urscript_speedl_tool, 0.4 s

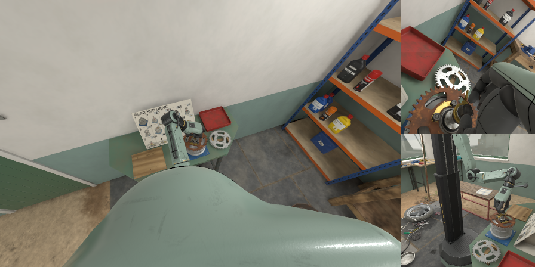R -37 794 488, 1 100 0, 98 -1 20, 14, tips 22 33 129, 23 80 131, 8 52 89, -13 49 79. Base. Head -14 58. Camera 992, 0 85 53, 100 0 0

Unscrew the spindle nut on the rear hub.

speedl(in_tool([0.002, 0.001, 0.001, 0.01, 0.01, -0.04]), a=5)
rq_move(238)
set_thumb([0.000, 0.011, 0.000])
set_index([0.003, -0.013, 0.000])
set_middle([0.000, 0.000, 0.000])
set_ring([0.000, 0.000, 0.000])
set_base([0.000, 0.000, 0.000])
set_head([0.00, 0.00])
